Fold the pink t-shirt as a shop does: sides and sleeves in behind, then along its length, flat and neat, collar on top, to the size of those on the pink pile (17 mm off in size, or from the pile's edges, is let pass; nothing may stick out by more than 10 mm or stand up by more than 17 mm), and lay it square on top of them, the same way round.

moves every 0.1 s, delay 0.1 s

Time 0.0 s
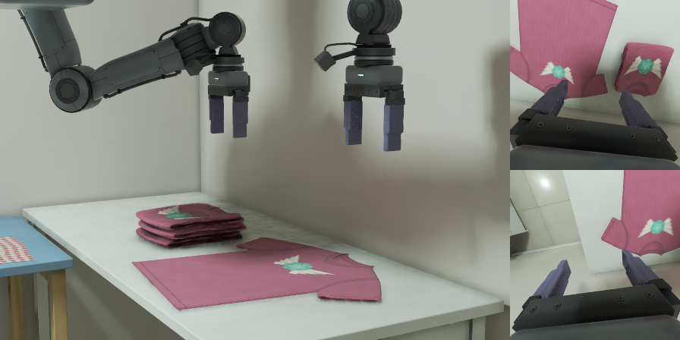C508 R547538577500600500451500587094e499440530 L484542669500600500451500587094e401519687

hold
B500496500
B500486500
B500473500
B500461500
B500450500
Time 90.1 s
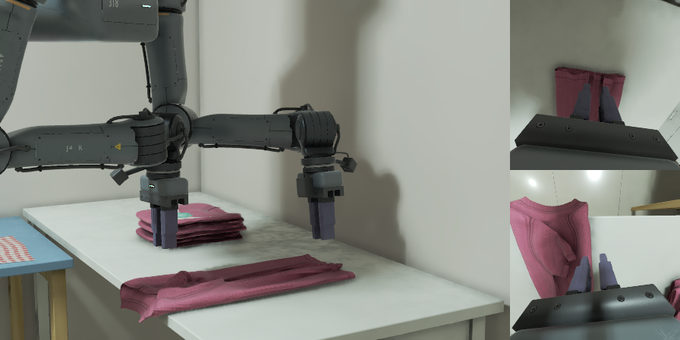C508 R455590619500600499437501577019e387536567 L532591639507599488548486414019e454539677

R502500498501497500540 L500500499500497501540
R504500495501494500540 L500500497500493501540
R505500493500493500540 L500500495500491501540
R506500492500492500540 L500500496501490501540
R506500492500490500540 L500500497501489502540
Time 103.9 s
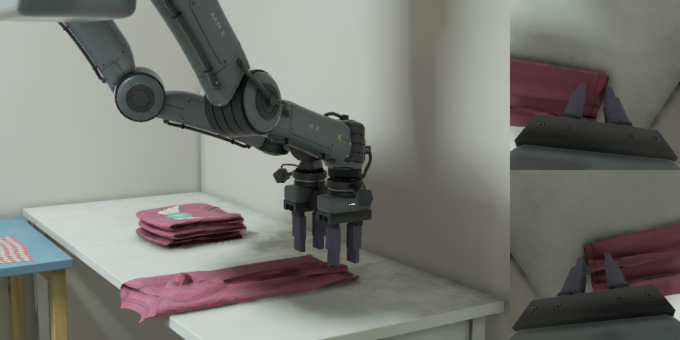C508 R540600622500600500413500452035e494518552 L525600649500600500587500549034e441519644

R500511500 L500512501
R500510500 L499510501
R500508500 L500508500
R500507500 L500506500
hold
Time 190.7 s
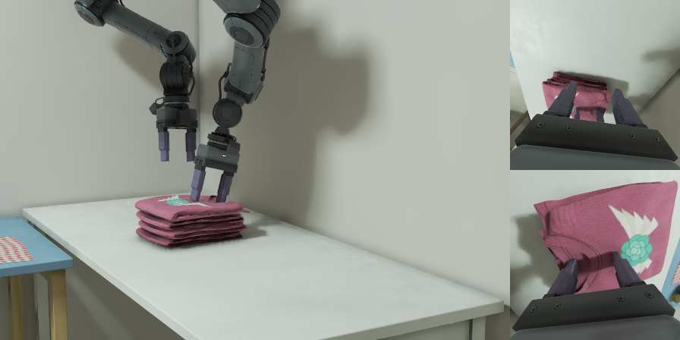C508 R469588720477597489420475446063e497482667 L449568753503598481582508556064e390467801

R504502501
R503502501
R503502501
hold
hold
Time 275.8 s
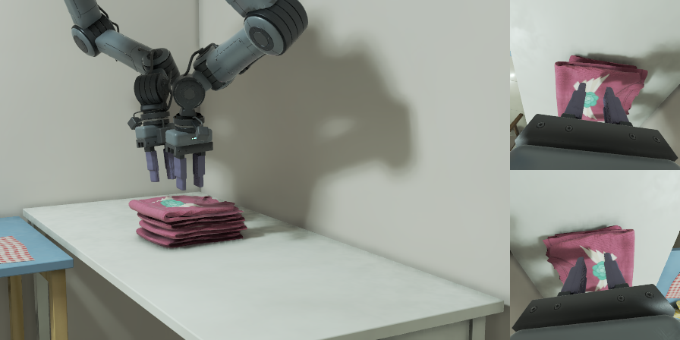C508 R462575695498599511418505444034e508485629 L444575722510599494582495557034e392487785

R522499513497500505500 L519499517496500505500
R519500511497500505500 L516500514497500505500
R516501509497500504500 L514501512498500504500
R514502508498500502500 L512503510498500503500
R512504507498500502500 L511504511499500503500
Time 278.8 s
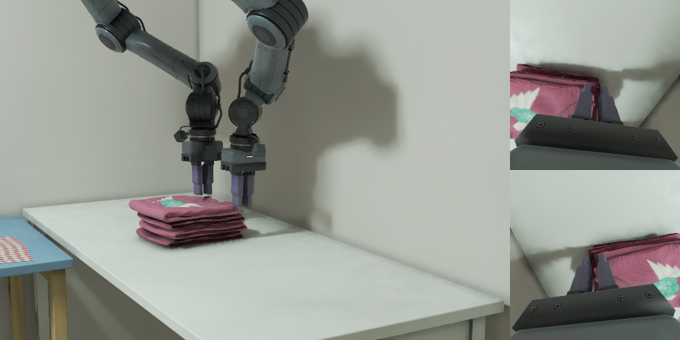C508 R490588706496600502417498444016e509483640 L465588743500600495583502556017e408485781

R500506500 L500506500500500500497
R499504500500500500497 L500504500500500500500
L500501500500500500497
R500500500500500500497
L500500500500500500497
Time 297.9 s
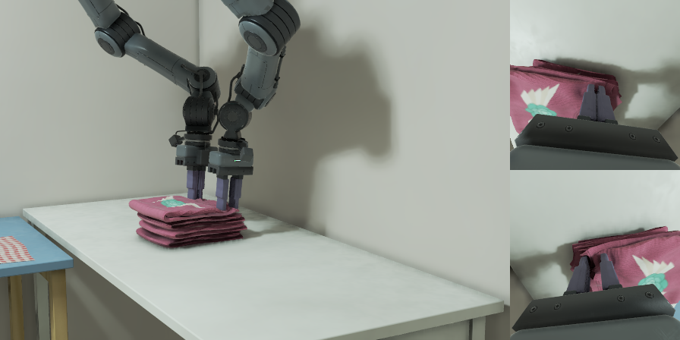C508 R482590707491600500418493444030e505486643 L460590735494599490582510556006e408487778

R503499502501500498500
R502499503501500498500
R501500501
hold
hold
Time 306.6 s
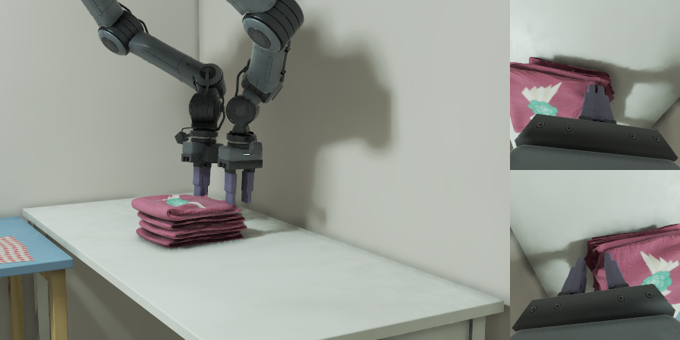C508 R488586710494600502417496444034e507484644 L464588737494599489582511556003e410486778

R502492501496500505500
R502491501496500506500
R502491500497501506500
R501492500497501505500
R501493500497500504500
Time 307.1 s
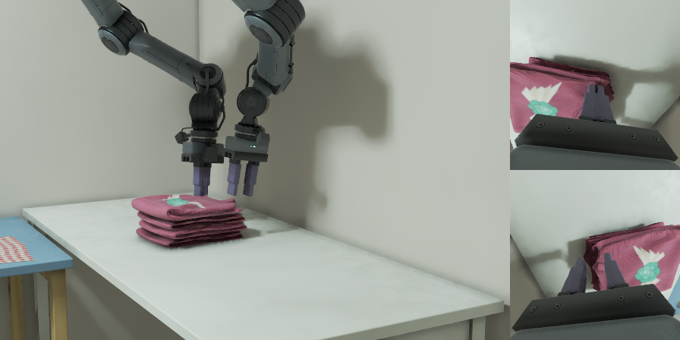C508 R489582710484599496418485445034e508482647 L464588737494599489582511556003e410486778

R500493501498500504500
R501496500
hold
hold
hold
hold
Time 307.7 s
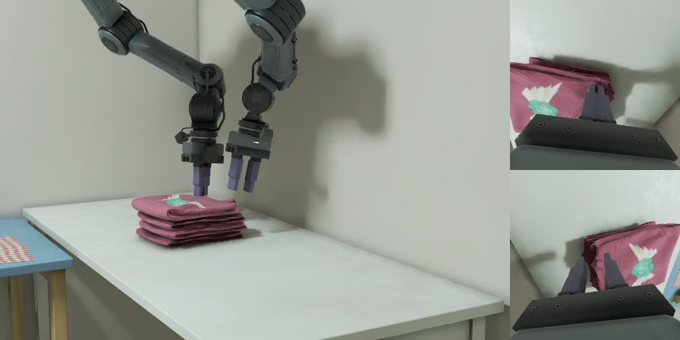C508 R489579710480598493419480446034e508481649 L464588737494599489582511556003e410486778

hold
R499500500500499500497 L503500502500500500531
R499501500500499499500 L505500503
R499501500500500498500 L505500503
R498501499 L505501503
R498501499501500499500e503498497 L505501503
R499501499501500498497 L504500503
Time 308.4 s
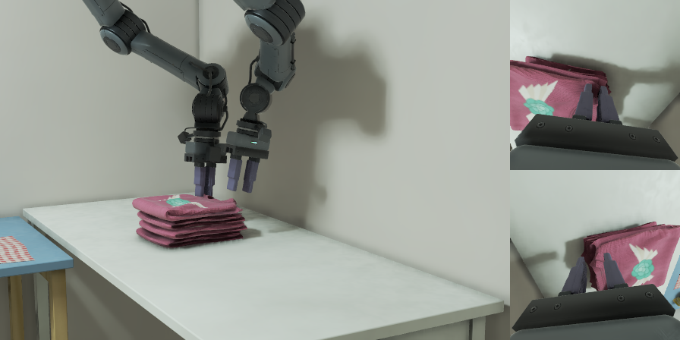C508 R488580710482598493419481445031e508481649 L466588738494599489582511556021e412486778

R498501499501500498500 L503500503
R497501499501500498497 L502499502
R498501499501500498500 L502498501
R498501499501500498497 L503497501
R497502499501500497500 L503496501
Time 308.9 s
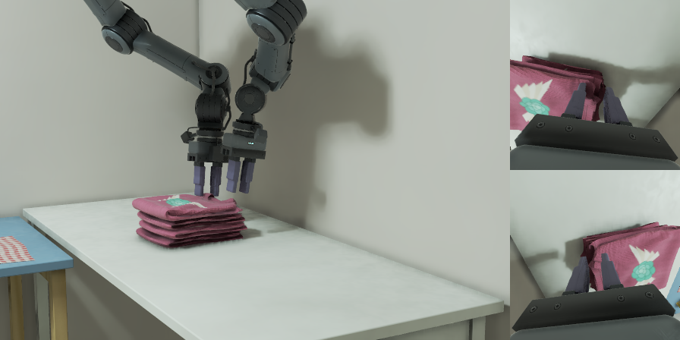C508 R487580710485599495418485445025e509481647 L468588740494599489582511556034e413486777

R497501499501500497497 L502495501
R498501500501500498500 L500493501
R499501500501499498497 L500492501499500501500
R498501499501499498500 L499492501
R498501499501500498497 L499492501499499501500
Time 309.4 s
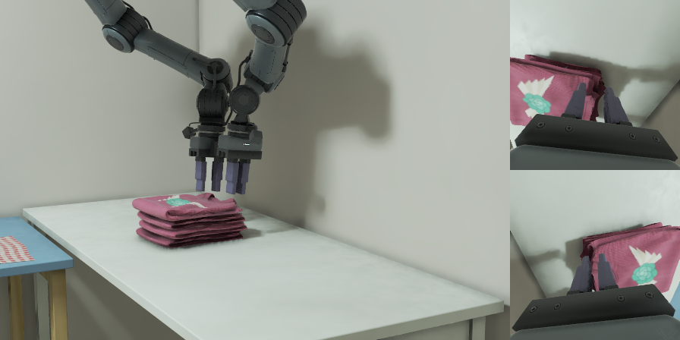C508 R486581709490599497418490444016e508482646 L468585740494599489582511555034e413485778

R498501499501500498500 L498491501
R498501499501500499497 L499490501499500500500
R498501499501500499500 L499491501
R498501500501500499497 L499493501499500501500
R499501500500500499500
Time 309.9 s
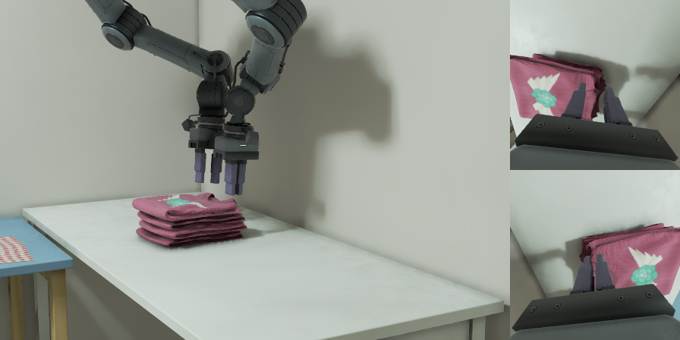C508 R485581709493600499418494444010e508482644 L468579741493599487582513556034e412483781

R500500500500500500497 L500499500
R500500500500500500500
hold
L500500500500500500526
R498498502 L499499501
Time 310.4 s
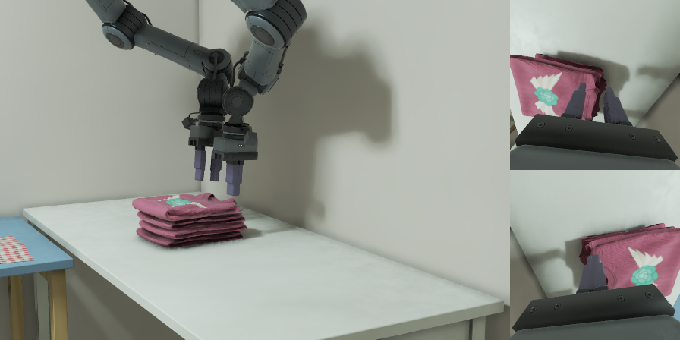C508 R485582709494600499417494444000e508483644 L468579741492599487582514556034e412483781

R497497504 L497498502
R496497506 L496498503500500499500
R496497507 L496498502
R495497507499500499500 L496498502499500499500
R495498508 L495497503
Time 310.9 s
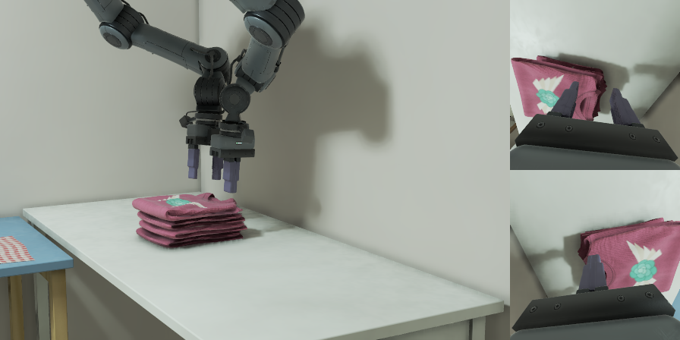C508 R483580711494600499417494444000e508483646 L466577742493599486582513556060e410482783

R494499509 L494497504
R494499508 L494497503499500499500
R493499509 L494497503
R492500511500500499500 L494497504
R491502512 L495497504500500499500
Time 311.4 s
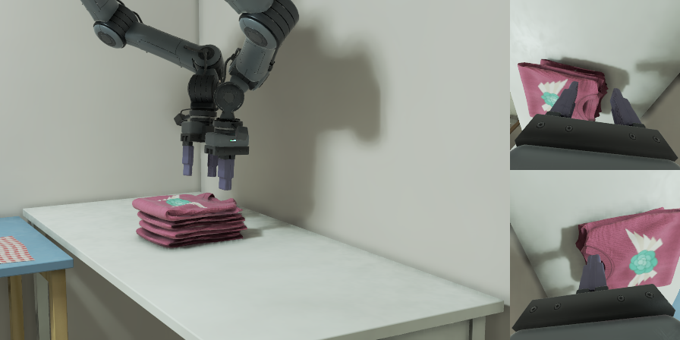C508 R479580716495600499417495444000e505483651 L463576744495599485582513556060e406482786

R491504512499500499500 L494497504
R491505512 L493497504499500499500
R493505511500500499500 L494496504
R495506507 L494496503499500499500e493495507
R497506504500500499500 L494497503
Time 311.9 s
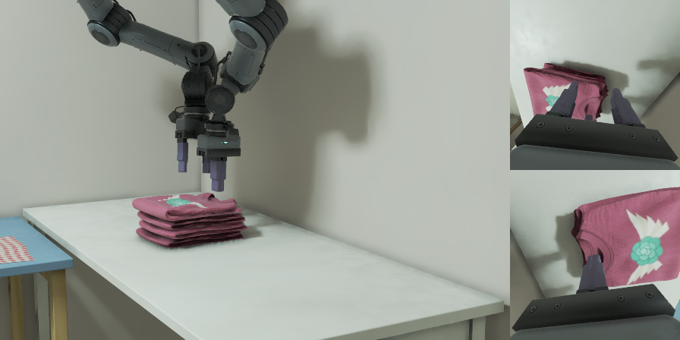C508 R475582723496600498417496444000e500484659 L460574746496599484582512555060e401481788

R499506503 L494497504500499499500
R499506502 L495497504
R500507501 L495497503499500499500
R500508500 L495497502
R500508500 L495498503
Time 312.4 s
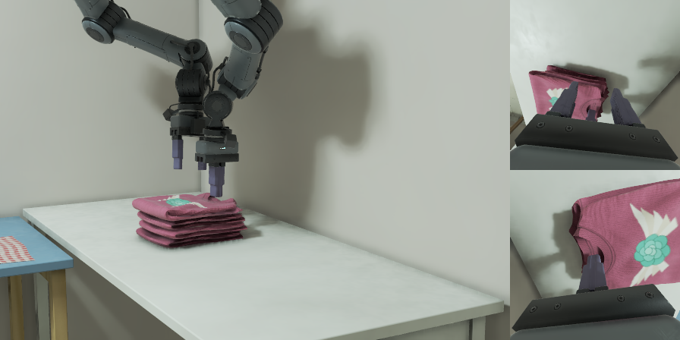C508 R474586724497600498417496444000e497485661 L456572747498599483582511556060e397479791

R499507500 L496498503500500499500
R500506500 L497498502
R500506501 L496498502
hold
R500501500
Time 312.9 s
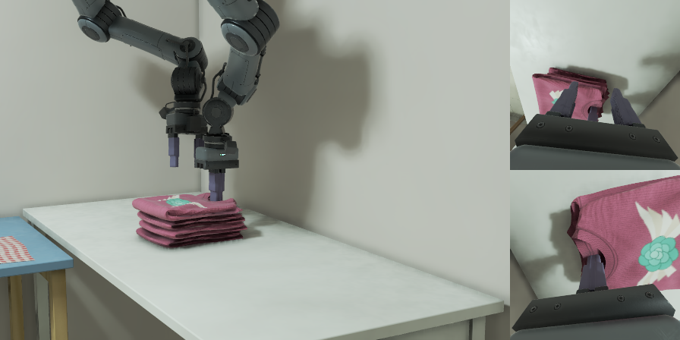C508 R474589724497600498417496444000e496486662 L454571749499599483582510556060e394478793

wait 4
R500501500
hold
R500501500
R500502500
hold
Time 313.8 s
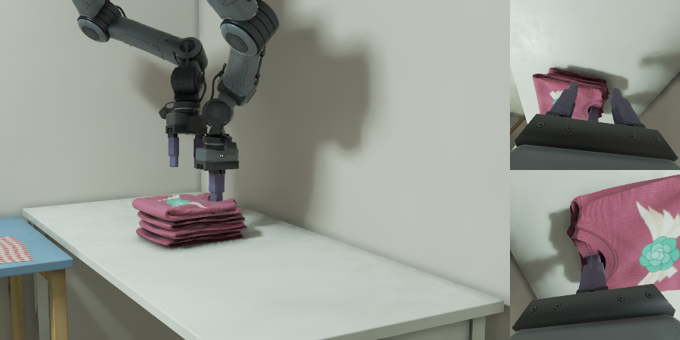C508 R474590724497600498417496444000e495486662 L454571749499599483582510556060e394478793

hold
R500501500
hold
R501501500
R502501501
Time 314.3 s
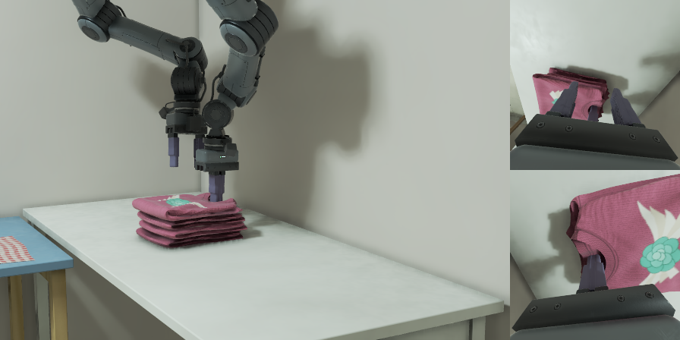C508 R474590724497600498417496444000e495486662 L454571749499599483582510556060e394478793

hold
R502500501
hold
R502501501
R502501501
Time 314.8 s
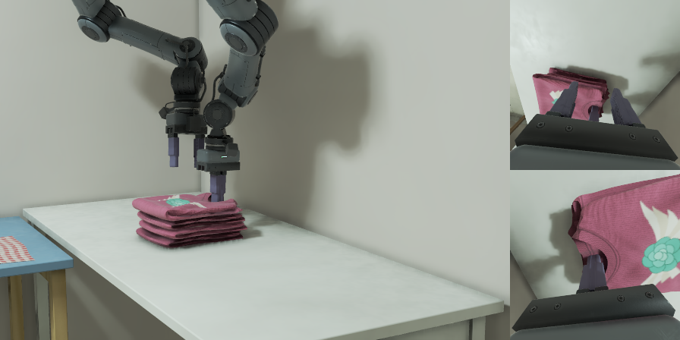C508 R475591724497600498417496444000e495486662 L454571749499599483582510556060e394478793

R502501501
R502501501
R502501501
R502500501
R502500501
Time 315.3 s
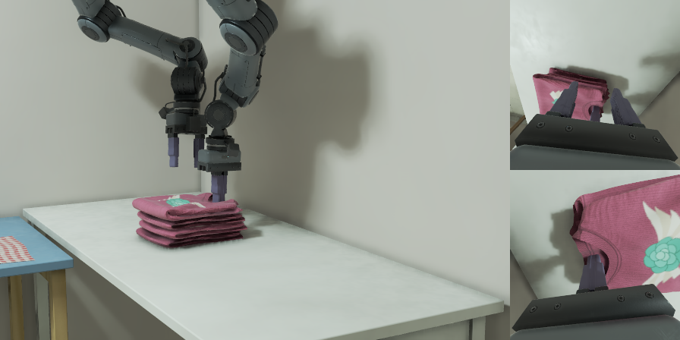C508 R476591725497600498417496444000e495486663 L454571749499599483582510556060e394478793

R502501501
R502501501
R502501501
hold
hold
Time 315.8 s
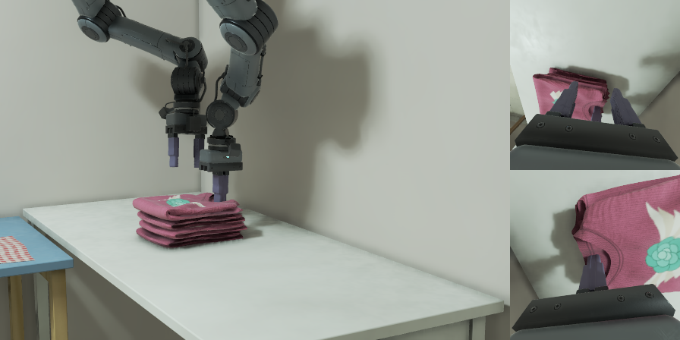C508 R476591725497600498417496444000e495486663 L454571749499599483582510556060e394478793

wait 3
R501498501 L501501500500500500497
R501495501
R501493500 L502501499
R500492499 L502502499500500499500
R500491499 L502502498
R500491500 L502502498500500500497
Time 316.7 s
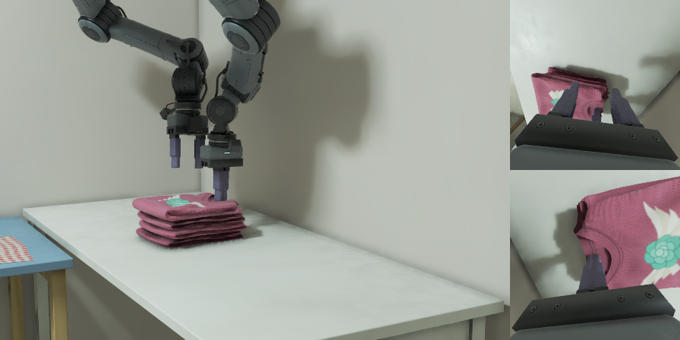C508 R477588725497600498417496444000e496485662 L455572748500599483582510556057e394478793

R500491500 L503503497
R500492500 L504503497500500499497
R500493499 L504503496
R501494497501500501500 L505504495500500499497
R504494493 L507504493501500500500
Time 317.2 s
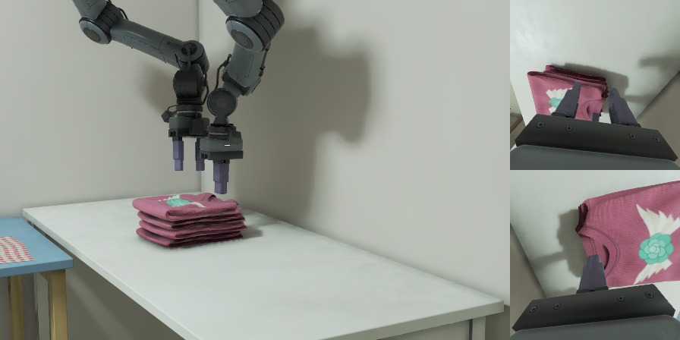C508 R477583725497600498417496444000e498484661 L457573747501599483582509556051e395479792

R506495489501500502500 L509504492502500500497
R507495486502500502500 L511505491502500500500
R508496484502500502500 L511506489502500500497
R508497484502500502500 L512506487502500500500
R507498486502501502500 L512506488502500500497
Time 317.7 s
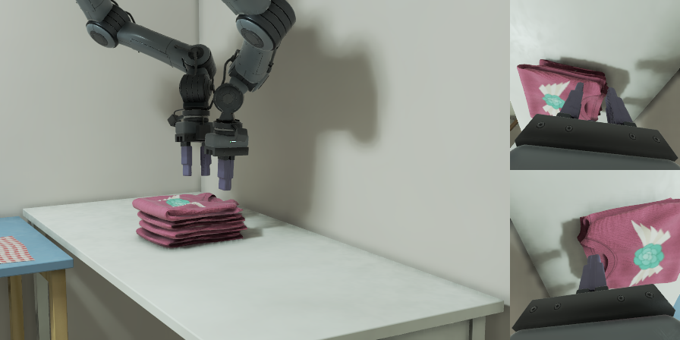C508 R480580719494600501417496444000e504484652 L462576742501599486583508556042e401482787

R506500488502501502500 L511506489502500500500
R505503490 L509507490502500500497
R504505492 L507507493
R504506493 L505507495501500500497
R503506495501500501500 L504508497
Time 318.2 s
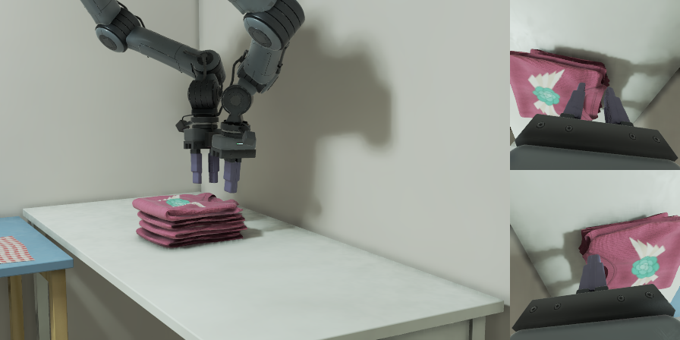C508 R483581712492600504417495444000e507483644 L467580737501599489583506556036e408485781

R502506496 L503508497500500500497
R501507498 L502508498
R500507499 L501508499500500499497
R500507500 L500508499
R500506500 L500508499500500500497
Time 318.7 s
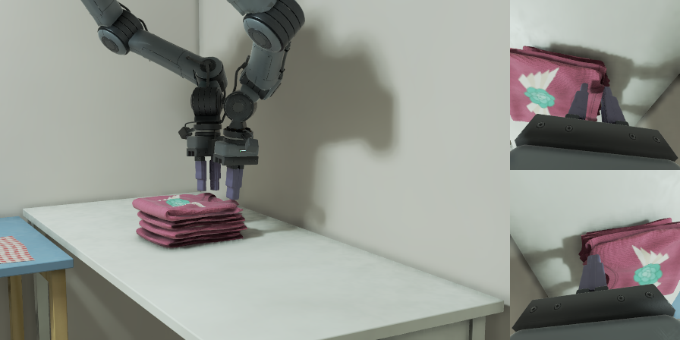C508 R484585711491599504417495444000e507484642 L469584735501599489583505556027e410486779

R500506500 L501507500
R501506500 L501506500500500500497
R500506500 L500505500
R500505500 L500505500500500500497
R500503500
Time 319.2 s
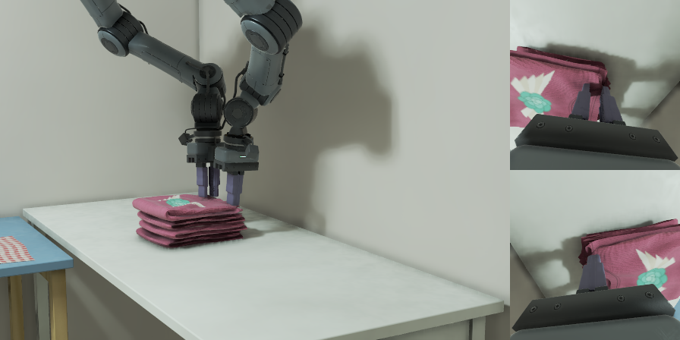C508 R485588711491599504417495444000e506485642 L469588735501599490583505556021e410487777

L500501499500500500497
hold
L500500500500500500497
hold
L500500501500500500497
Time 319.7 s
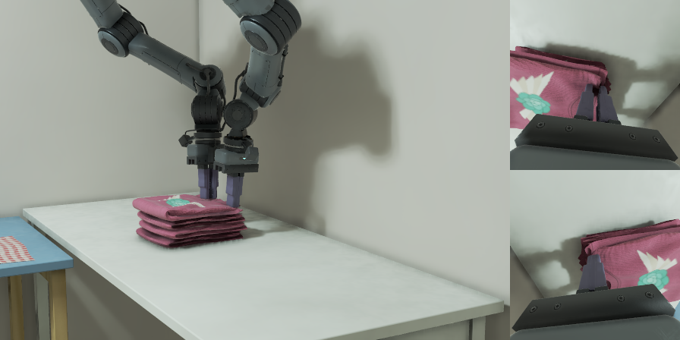C508 R485589711491599504417495444000e506486643 L469589735501599489583505556012e410487777

hold
L500500501500500500497
L500500501
hold
hold
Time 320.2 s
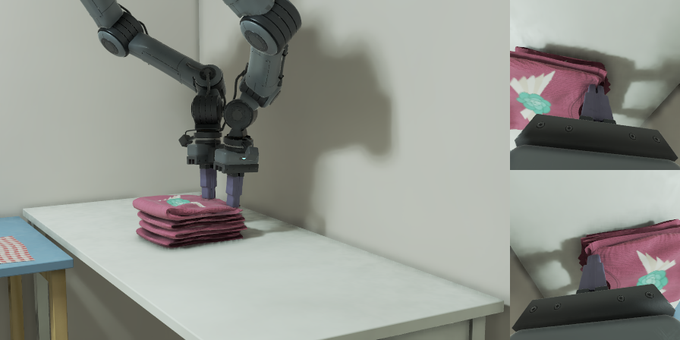C508 R485589711491599504417495444000e506486643 L469589735501599489583505556002e410487777

L500500500500500500497
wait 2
L500500500500500500507
L500501500
R500501500
R500502500 L500502500
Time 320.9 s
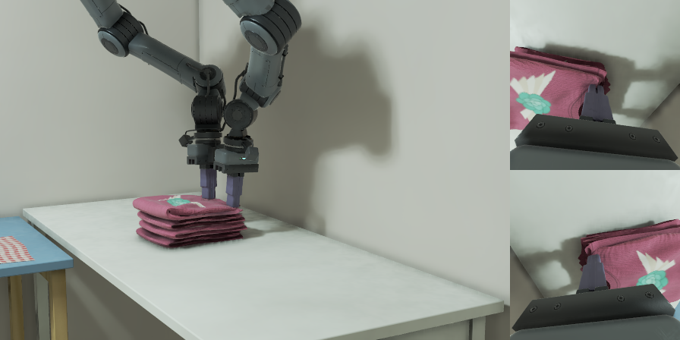C508 R485589711491599504417495444000e506486643 L469589735501599489583505556002e410487777

hold
L499501500
R500501500 L499501500
R500502500 L500502500
hold
R501501500 L500501501
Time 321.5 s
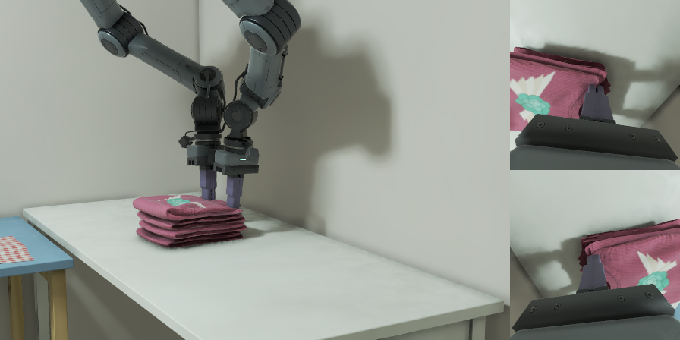C508 R485589711491599504417495444000e505486643 L469589735501599489583505556002e410488777

R501501501 L500501501
R502501501 L501502501
R502501501
hold
R501501501
